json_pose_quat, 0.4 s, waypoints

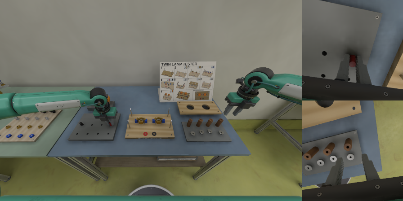R 491 -423 141, -1 0 -100, -6 -100 0, 38. L 500 248 36, 0 0 -100, 1 -100 0, 14. Base. Head 0 42. Camera 138 -1 552, 74 0 -67, 0 -100 0
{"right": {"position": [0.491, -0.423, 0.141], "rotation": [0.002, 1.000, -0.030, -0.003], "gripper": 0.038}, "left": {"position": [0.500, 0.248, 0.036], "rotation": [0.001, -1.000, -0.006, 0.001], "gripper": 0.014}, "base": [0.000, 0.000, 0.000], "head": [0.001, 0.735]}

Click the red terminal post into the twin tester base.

{"left": {"position": [0.496, 0.235, 0.110], "rotation": [0.000, -1.000, -0.006, 0.001], "gripper": 0.000}, "head": [-0.002, 0.734]}
